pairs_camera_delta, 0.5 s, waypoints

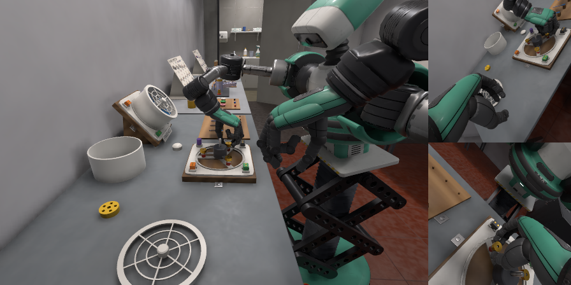R 50 0 756, 2 91 42, 99 -7 12, 19, tips 15 30 125, 24 64 126, 6 64 125, -10 40 65, -22 39 59. L 127 32 364, 2 90 44, 87 20 -44, 24, tips 15 -27 124, 24 -67 125, 6 -66 125, -10 -41 66, -21 -39 60. Camera 1237, -1 -90 -43

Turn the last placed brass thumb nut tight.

R: position x=+0 y=+0 z=+0 rotation rx=+0.6 ry=+4.8 rz=+2.4 grip=-19 thumb thumb_x=+3 thumb_y=+21 thumb_z=-7 index index_x=-1 index_y=-12 index_z=-4 middle middle_x=-1 middle_y=-10 middle_z=-4 ring ring_x=+0 ring_y=+0 ring_z=-4 little little_x=+1 little_y=+1 little_z=-3 | L: position x=+0 y=+0 z=+0 grip=+1 thumb thumb_x=+0 thumb_y=+1 thumb_z=+0 middle middle_x=+0 middle_y=+0 middle_z=+0 little little_x=+0 little_y=+0 little_z=+0
